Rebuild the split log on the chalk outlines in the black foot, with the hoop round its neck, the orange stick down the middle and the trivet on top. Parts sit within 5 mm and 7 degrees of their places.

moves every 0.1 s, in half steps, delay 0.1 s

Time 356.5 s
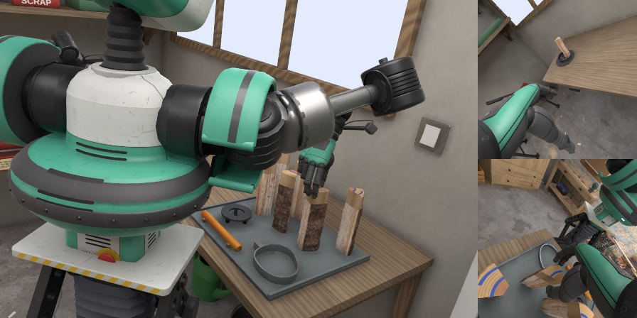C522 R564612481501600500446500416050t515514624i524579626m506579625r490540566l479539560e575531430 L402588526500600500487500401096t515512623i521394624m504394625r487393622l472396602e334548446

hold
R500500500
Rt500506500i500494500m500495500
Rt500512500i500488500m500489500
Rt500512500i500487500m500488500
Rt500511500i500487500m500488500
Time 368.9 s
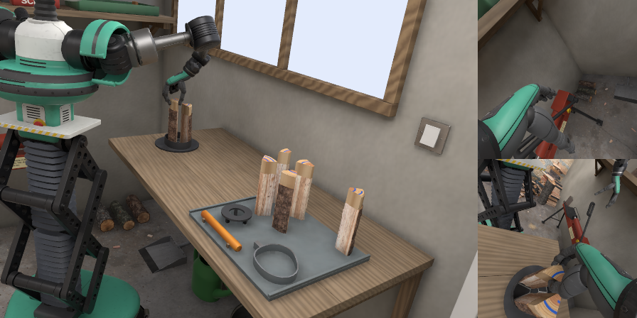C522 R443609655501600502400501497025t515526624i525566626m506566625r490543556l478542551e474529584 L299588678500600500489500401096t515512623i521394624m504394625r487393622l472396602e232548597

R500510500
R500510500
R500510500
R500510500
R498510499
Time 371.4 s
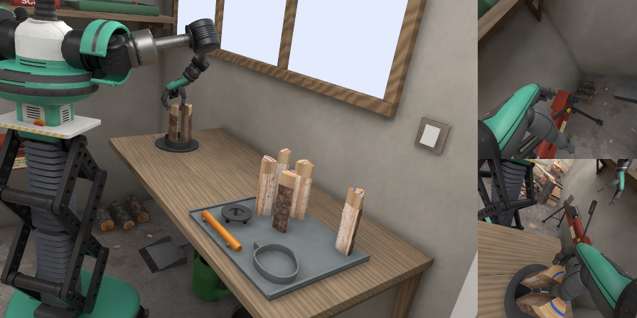C522 R443614655501600502400501497040t515519625i524574626m506574625r490542560l479540554e474531585 L299588678500600500489500401096t515512623i521394624m504394625r487393622l472396602e232548597

R500494500r500499503
R501482498r500500502l500500502
R501464498r500500502
R500444500r500500502
R500436500r500500502l500500502
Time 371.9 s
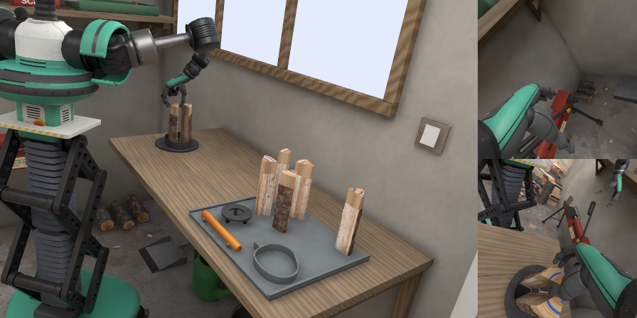C522 R443608655501600502400501497040t515519625i524575626m506574625r490541564l478540558e474529583 L299588678500600500489500401096t515512623i521394624m504394625r487393622l472396602e232548597

R498446499
R500464497500500500500l501500501
R500482500r500499501
hold
Rl500499500
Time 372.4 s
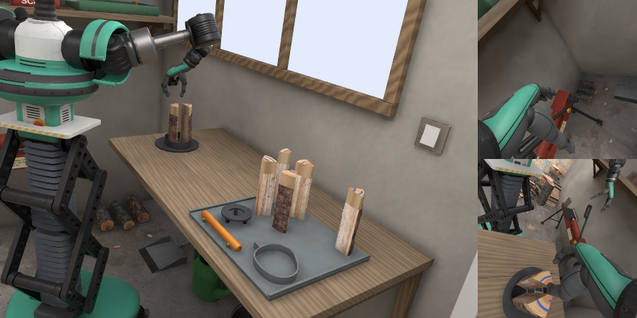C522 R442599655501600502400501497040t515519625i524575626m506574625r490540566l479540559e474527581 L299588678500600500489500401096t515512623i521394624m504394625r487393622l472396602e232548597

hold
hold
B497496497
B491489490
B484480481
B477473474
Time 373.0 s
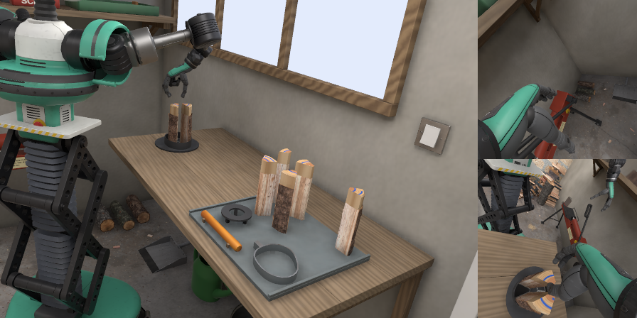C522 R447600651501600501400501499040t515519625i524575626m506574625r490540566l479539559e478527574 L304588677501600499486499401096t515512623i521394624m504394625r487393622l472396602e236548596

B473468469
B471466467
B473468469
B476472473
B482479479
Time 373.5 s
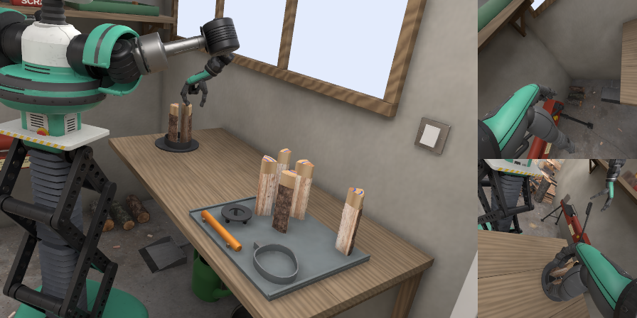C522 R470600621501600502400501510040t515519625i524575626m506574625r490540566l479539559e491527544 L330587663500600500476500403096t515512623i521394624m504394625r487393622l472396602e253548591

B489488487
B495494494
B496492493
B491483486
B485473477
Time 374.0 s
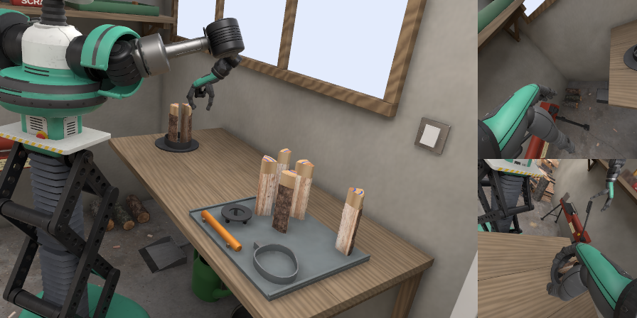C522 R475599613502600501401502514040t515519625i524575626m506574625r490540566l479539559e495527533 L337589660501600499472499404096t515512623i521394624m504394625r487393622l472396602e259548590

B480465471
B478461468
B478462468
B481467471
B485474477
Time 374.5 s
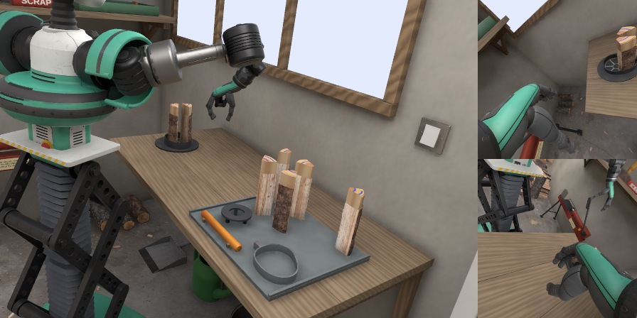C522 R498600583501600502403500524040t515519625i524575626m506574625r490540566l479539559e507527504 L366587644500600500462500407096t515512623i521394624m504394625r487393622l472396602e278548585

B490482485
hold
hold
hold
hold
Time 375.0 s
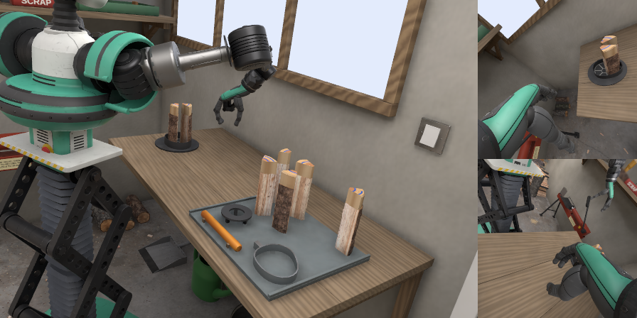C522 R501599577501600502404501527040t515519625i524575626m506574625r490540566l479539559e509527496 L371588641500600500460500408096t515512623i521394624m504394625r487393622l472396602e283548584

hold
hold
hold
hold
hold
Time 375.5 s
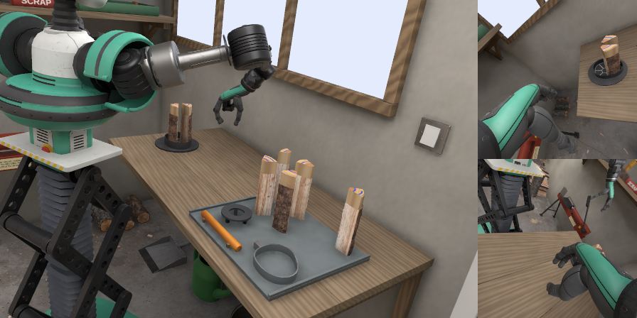C522 R501599576501600502404501527040t515519625i524575626m506574625r490540566l479539559e509527496 L371587641500600500460500408096t515512623i521394624m504394625r487393622l472396602e283548584

hold
R510496493500502500500
R526492485500506500500t500499500i500501500m500501500
R550484470500512500500
R567478460500516500500t500498500i500502500m500502500
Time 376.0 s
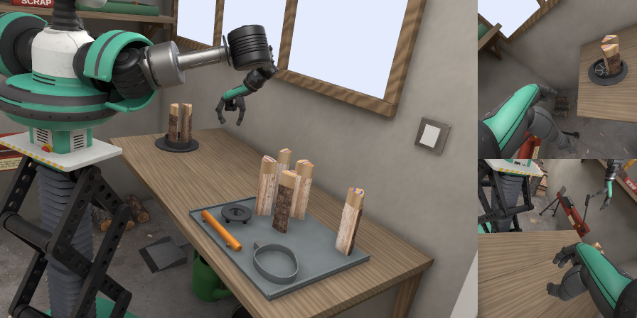C522 R506598574502600501405501530041t515519625i524575626m506575625r490540566l479539559e510527493 L371588641500600500460500408096t515512623i521394624m504394625r487393622l472396602e283548584

R580474452499518502500m500502500
R587476450499518502500t500498500m500502500
R591484448497520500500t500498500i500502500m500502500
R591494448498520499500t500498500m500502500
R590508449498520499500t500498500i500502500m500502500
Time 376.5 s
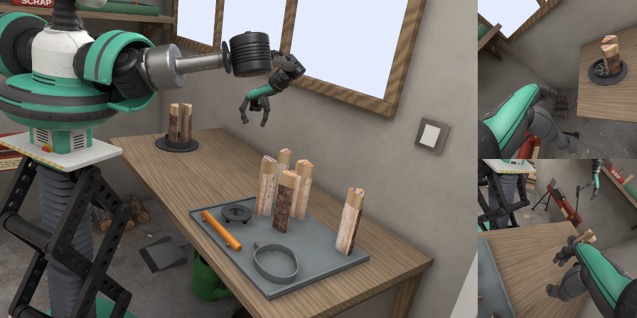C522 R527594561501600501411500546047t515516625i524578626m507578625r490540566l479539559e511531483 L371588641500600500460500408096t515512623i521394624m504394625r487393622l472396602e283548584

R588518448500520500500t500498500
R584524450499520502500t500498500i500502500m500502500
R576522457499518502500
R557518467498512499500
R538512478498508499500
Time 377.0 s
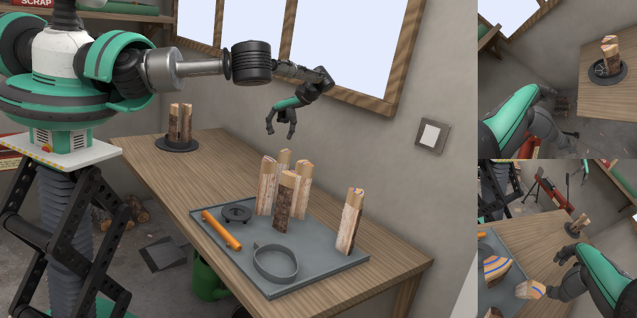C522 R547599549500600500419500559051t515514625i524580626m507580625r490540566l479539559e511535482 L371588641500600500460500408096t515512623i521394624m504394625r487393622l472396602e283548584

R517506490
hold
R500498500
R500498500
hold
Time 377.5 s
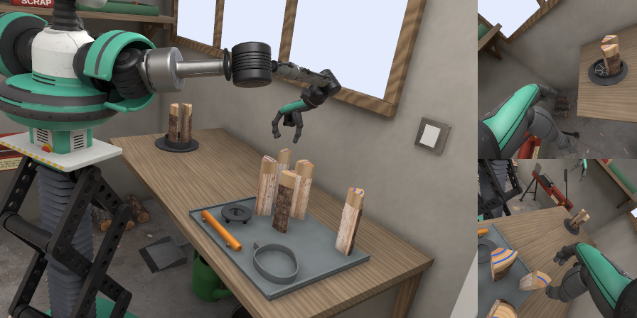C522 R549599548500600500420500561051t515514625i524580626m507580625r490540566l479539559e512535483 L371588641500600500460500408096t515512623i521394624m504394625r487393622l472396602e283548584

R500504497
R502512494
R503526490
R504538488
R503544490
R502546497
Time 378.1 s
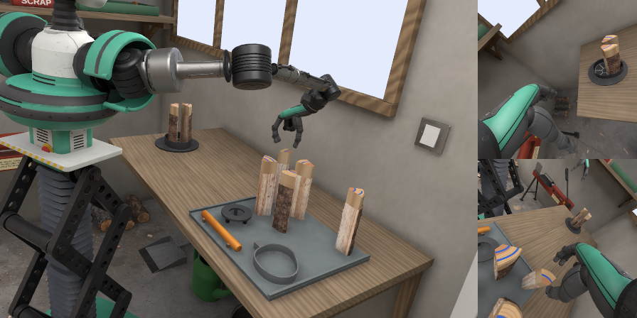C522 R550605546500600500420500561051t515514625i524580626m507580625r490540566l479539559e512537482 L371588641500600500460500408096t515512623i521394624m504394625r487393622l472396602e283548584

R500540500
R500530500
R500516500
R500506500
hold
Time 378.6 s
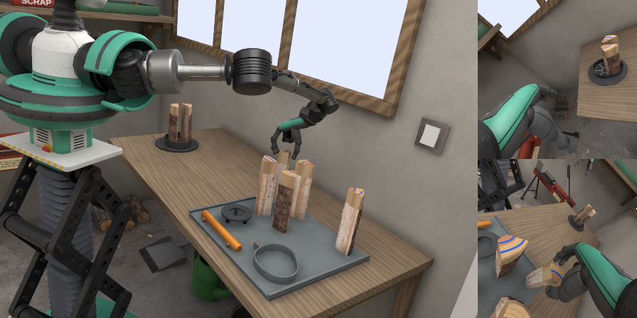C522 R550613546500600500420500561051t515514625i524580626m507580625r490540566l479539559e512539484 L371588641500600500460500408096t515512623i521394624m504394625r487393622l472396602e283548584

hold
Rt500503500i500497500m500497500
Rt500509500i500491500m500492500
Rt500512500i500488500m500488500
Rt500512500i500487500m500488500
Rt500511500i500494500m500489500
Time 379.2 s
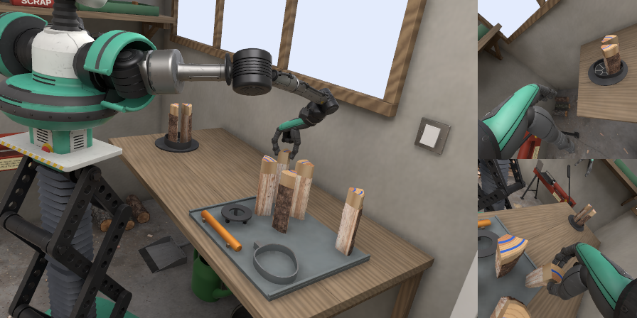C522 R550613545500600500420500561030t515524625i524569626m507569625r490540566l479539559e512539484 L371588641500600500460500408096t515512623i521394624m504394625r487393622l472396602e283548584

Rt500499500m500498500
Rt501508498i499496499m499498499r500501499
Rt502515495i498493498m499495497r500500497l501501498
Rt502521494i498490497m499492497
R500500500m500492497r500500497l501500497
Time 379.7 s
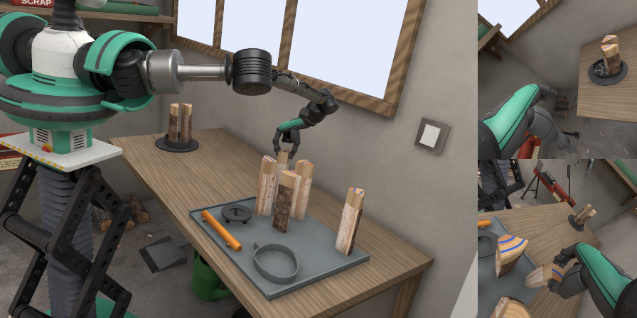C522 R550613545500600500420500561027t515526624i524567626m506567625r490540564l479539558e512539484 L371588641500600500460500408096t515512623i521394624m504394625r487393622l472396602e283548584

Rt502520495i499488497m500491497r500500497l500500497
Rr500500497
Rr500500497l500500498
Ri498489497r500500497l500501498
R500494500
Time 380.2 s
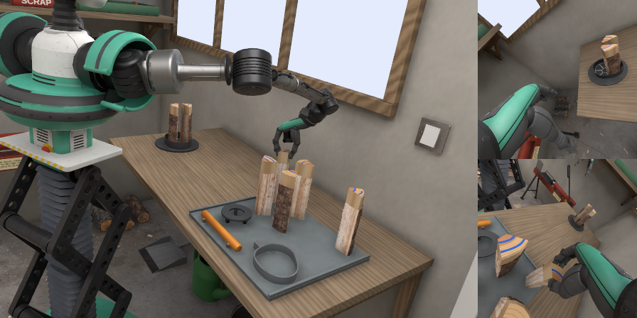C522 R550613545500600500421500561026t515526625i524566626m506567625r490540560l479540554e512540484 L371588641500600500460500408096t515512623i521394624m504394625r487393622l472396602e283548584

R500484500t502520494r500501497l500501498
R500468500
R498450499
R486442502500498500500r499501499l500501499
R468448506500492500500
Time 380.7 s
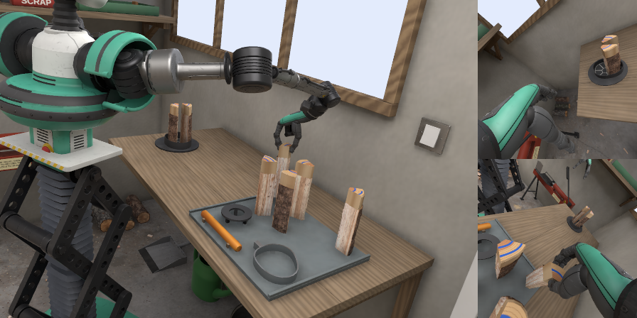C522 R550605546500600500420500560026t514526624i524567626m506567625r490541557l478541552e512537481 L371588641500600500460500408096t515512623i521394624m504394625r487393622l472396602e283548584

R442464514500482500500
R420482521500474500500r500502499
R403494528500468500500
R394498529500466500500
R391498529500464500500
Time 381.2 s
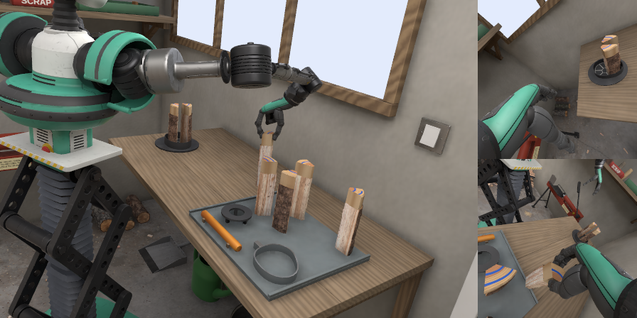C522 R529600551501600500409501541026t514526624i524567626m506567625r490543556l478542551e511535477 L371588641500600500460500408096t515512623i521394624m504394625r487393622l472396602e283548584

R393498528499466502500
R393500528499466502500
R393502528500466503500
R391502529502464501500
R391500529502464501500
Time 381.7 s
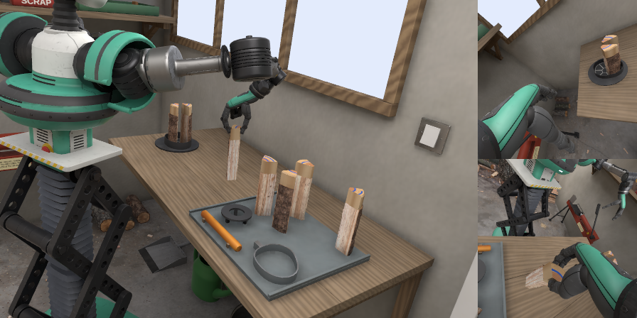C522 R502601559501600500401501511026t514526624i524567626m506567625r490543556l478542551e511531482 L371588641500600500460500408096t515512623i521394624m504394625r487393622l472396602e283548584

R394498529499466502500e494472555
R398500527499468502500e490470560
R413500523500472503500
R437500518502480501500
R464498511502490501500
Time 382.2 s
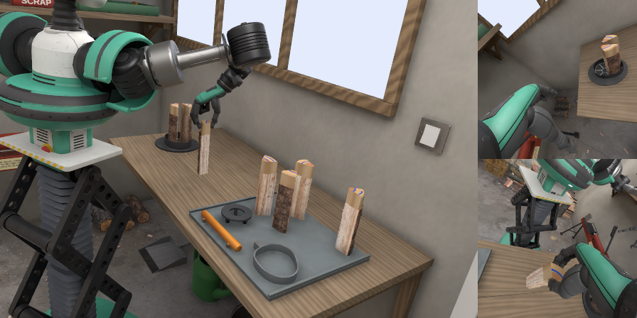C522 R479601565501600500401501485026t514526624i524567626m506567625r490543556l478542551e509525496 L371588642500600500460500408096t515512623i521394624m504394625r487393622l472396602e283548584

R485498504
hold
hold
hold
hold
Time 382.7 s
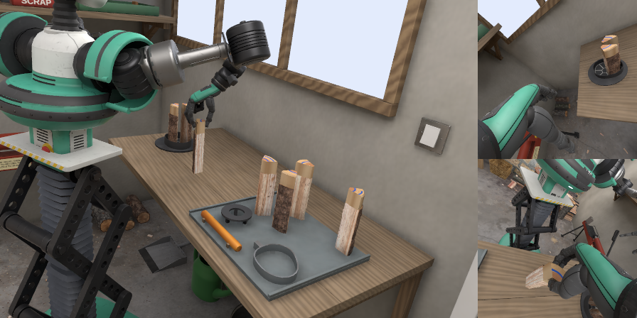C522 R477600566500600501401500484026t514526624i524567626m506567625r490543556l478542551e508525497 L371588641500600500460500408096t515512623i521394624m504394625r487393622l472396602e283548584

B503505501
B507513504
Rt501519495i499489497 B513524507
R494498508498498499500 B519534509
B524543511
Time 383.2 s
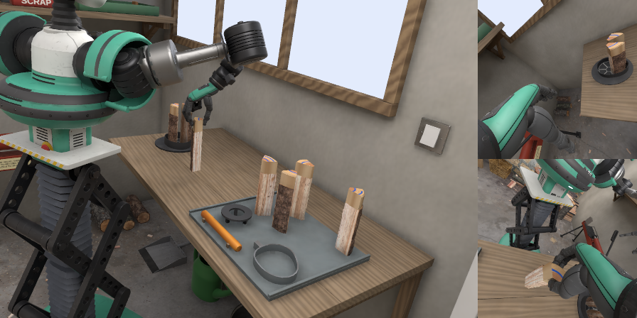C522 R472600574500600501402500482026t514526624i524566626m506567625r490543556l478542551e504525507 L365587648500600500461500408096t515512623i521394624m504394625r487393622l472396602e277548590

B528550513
B530556515
B532560516
B534562517
B535563518
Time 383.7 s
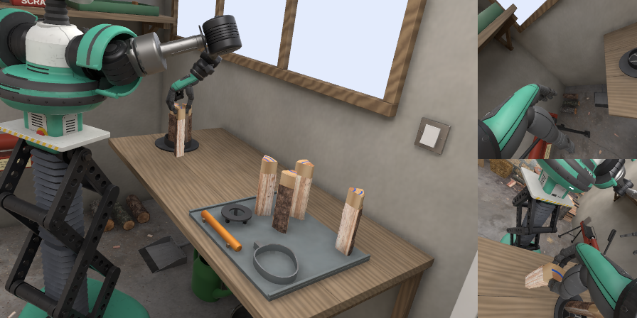C522 R451600606500600500403500476026t514526624i524566626m506567625r490543556l478542551e487525540 L340587675500600500466500406096t515512623i521394624m504394625r487393622l472396602e256548611

B534563517
B532560516
B530555515
B527549514
B523542512
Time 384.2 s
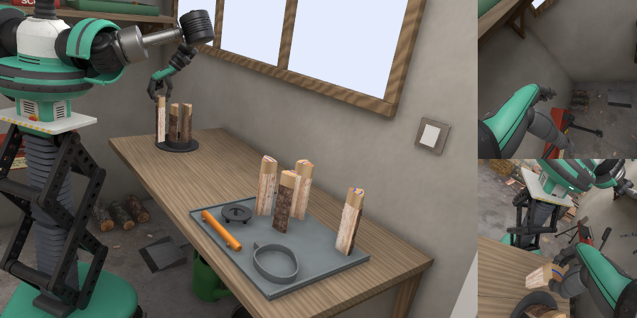C522 R427600639501600500404501471026t514526624i524566626m506567625r490543556l478542551e467525574 L312588701500600499471499404096t515512623i521394624m504394625r487393622l472396602e232548632

B518533509
Rt503519495 B513524506
B508514503
hold
hold
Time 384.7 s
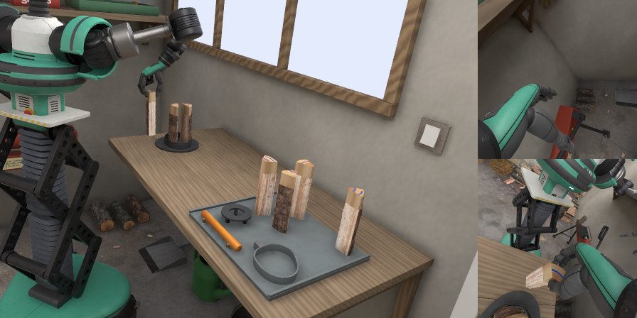C522 R418600650501600500405501469026t514526624i524566626m506567625r490543556l478542551e459525586 L302588710500600499473499404096t515512623i521394624m504394625r487393622l472396602e223548639

hold
hold
hold
hold
R500498510
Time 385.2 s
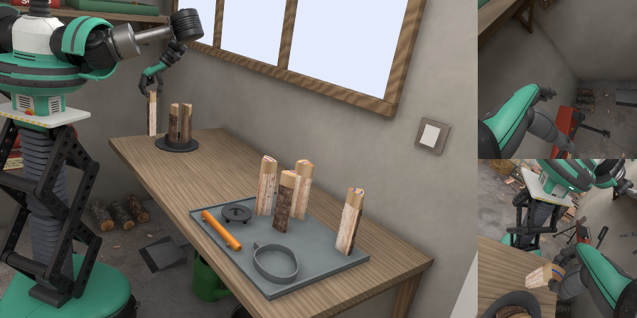C522 R419600649500600500405500469026t514526625i524566626m506567625r490543556l478542551e460525585 L302588709500600500473500404096t515512623i521394624m504394625r487393622l472396602e224548639

R504498518
R510498527
R509498534
R508500533
R505500526
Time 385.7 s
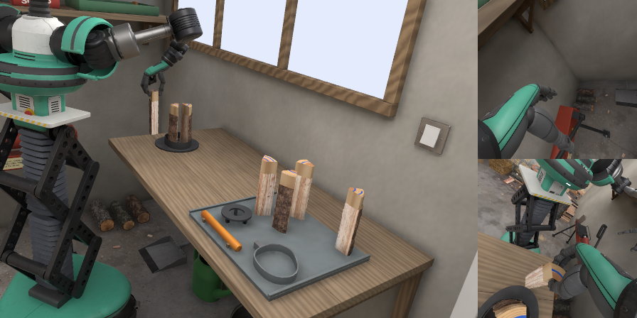C522 R421600656500600500405500469026t514526625i524566626m506567625r490543556l478542551e457525592 L303588709500600500473500404096t515512623i521394624m504394625r487393622l472396602e224548639

R502498514
R501496506500500500500
hold
hold
hold
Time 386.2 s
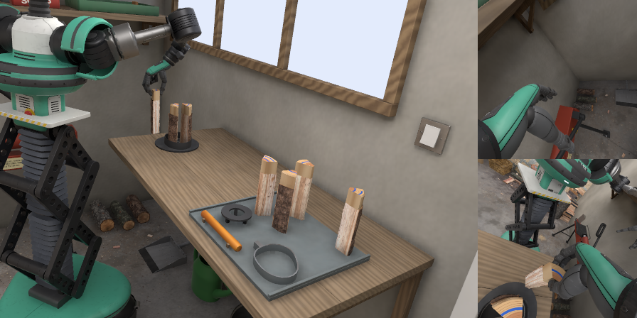C522 R421600658500600500405500469026t514526625i524566626m506567625r490543556l478542551e457525593 L303588709500600500473500404096t515512623i521394624m504394625r487393622l472396602e224548639

hold
R509502502499502502500
R521506505
R536510512499504502500
R544510515497504500500
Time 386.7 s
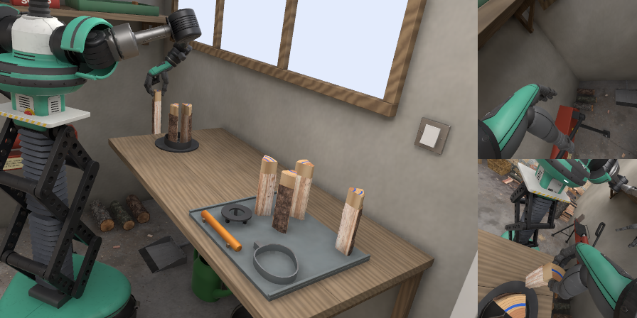C522 R425602659499600499404499471026t514526625i524566626m506567625r490543556l478542551e457526594 L302588709500600500473500404096t515512623i521394624m504394625r487393622l472396602e224548639

R545508516
R539504514
R530502510500500500500
R521500505
hold
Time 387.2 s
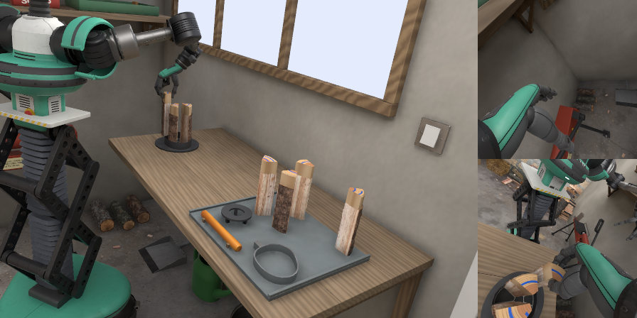C522 R435603662499600498404498472026t514526625i524566626m506567625r490543556l478542551e457529596 L303588709500600500473500404096t515512623i521394624m504394625r487393622l472396602e224548639

hold
hold
R502498501
R506500502t503519495m500490496
R510500503
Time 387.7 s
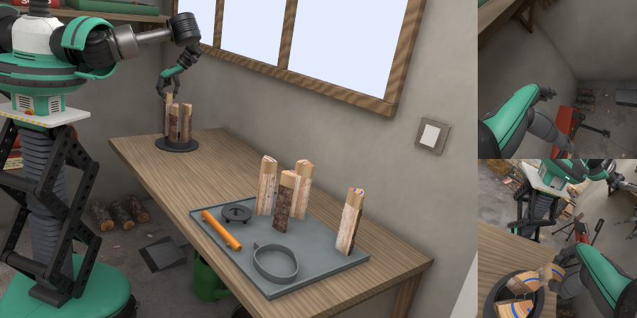C522 R435603662499600498404499472026t514526625i524566626m506567625r490543556l478542551e457529597 L303588709500600500473500404096t515512623i521394624m504394625r487393622l472396602e224548639

R512500504
R512500504
R510500503502500501500
R510500503
R510500503
